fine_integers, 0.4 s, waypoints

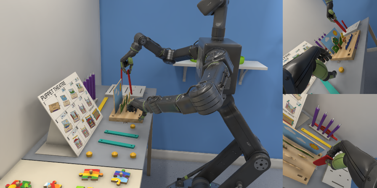R 512 -238 1016, -16 4 -99, 99 1 -15, 0, tips 15 38 124, 24 53 125, 6 53 125, -10 42 56, -22 42 51. L 400 150 897, 31 -38 -87, -54 68 -49, 45, tips 15 -17 124, 21 -76 125, 4 -77 125, -12 -78 122, -27 -79 109. Base. Camera 263 1333 1413, 10 -94 -32, -99 -11 2
51174,-23795,101555,-21172,-21271,1235,13,1523,3761,12407,2381,5297,12485,643,5252,12537,-1034,4214,5604,-2204,4197,5084,39981,14990,89654,-9473,27248,-7154,4503,1531,-1661,12418,2097,-7649,12519,411,-7678,12522,-1241,-7774,12173,-2728,-7906,10908,0,0,0

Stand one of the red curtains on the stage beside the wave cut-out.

46660,-8510,100424,-19990,-20214,2486,0,1714,5236,11834,2157,4661,12295,579,4417,12132,-1055,4236,5591,-2166,4197,5069,40016,15039,89641,-9471,27247,-7153,4542,1545,-1632,12420,2092,-7634,12516,413,-7686,12519,-1245,-7773,12166,-2723,-7921,10944,-10,-11,1
